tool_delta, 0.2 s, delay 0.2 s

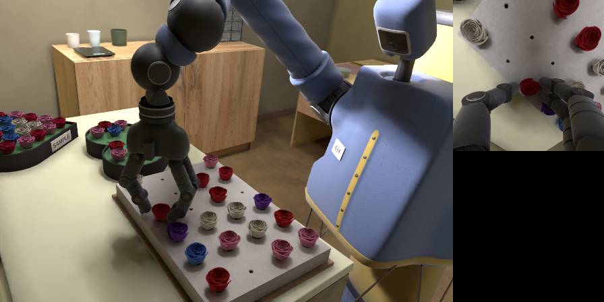R -97 406 566, 2 100 -1, 98 -2 -19, 37, tips 0 -30 177, 15 29 178, -15 29 178. Base. Camera 1256, 3 44 90, 100 -8 0

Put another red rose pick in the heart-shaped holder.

R500500501500500500498t500502500i500498500m500498500 B500500500
